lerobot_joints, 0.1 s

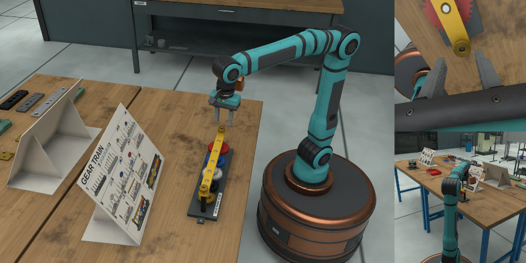R joints -36 -3 98 0 85 141, 518 333 1014, 0 0 -100, 97 -25 0, 42. Base. Camera 450 1477 1818, 12 -79 -60, -99 -15 0
{"j1.pos": -36.2, "j2.pos": -3.3, "j3.pos": 97.6, "j4.pos": -0.2, "j5.pos": 85.3, "j6.pos": 140.6, "grip.pos": 38, "forward.pos": 0.0, "left.pos": 0.0, "turn_left.pos": 0.0}

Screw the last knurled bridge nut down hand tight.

{"j1.pos": -36.4, "j2.pos": -6.3, "j3.pos": 95.1, "j4.pos": -0.2, "j5.pos": 90.9, "j6.pos": 134.3, "grip.pos": 51, "forward.pos": 0.1, "left.pos": 0.1, "turn_left.pos": 0.0}
